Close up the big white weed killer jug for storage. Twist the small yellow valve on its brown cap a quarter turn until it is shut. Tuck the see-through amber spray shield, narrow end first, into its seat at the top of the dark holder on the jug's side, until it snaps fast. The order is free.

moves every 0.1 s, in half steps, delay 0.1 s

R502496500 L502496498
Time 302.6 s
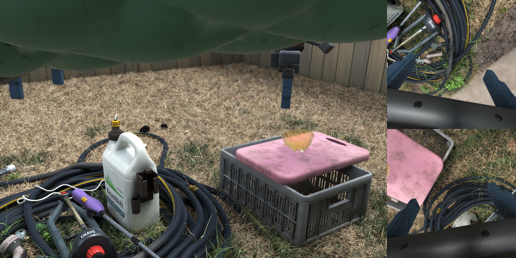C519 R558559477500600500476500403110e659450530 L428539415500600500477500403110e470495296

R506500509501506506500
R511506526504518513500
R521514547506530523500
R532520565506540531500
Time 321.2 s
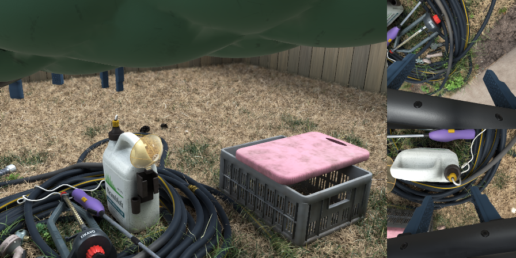C519 R437562523500600500423500564060e563511511 L428539415500600500477500403110e470495296

hold
hold
hold
hold
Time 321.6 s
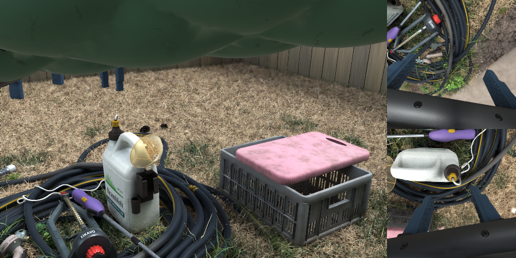C519 R437562523500600500423500564060e563511511 L428539415500600500477500403110e470495296

hold
hold
hold
hold
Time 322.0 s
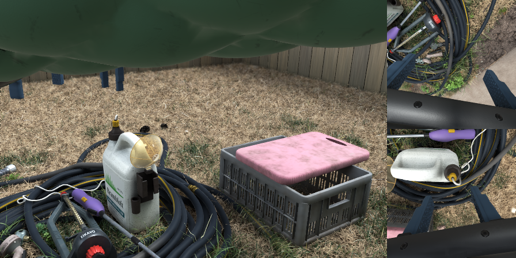C519 R437562523500600500423500564060e563511511 L428539415500600500477500403110e470495296

done
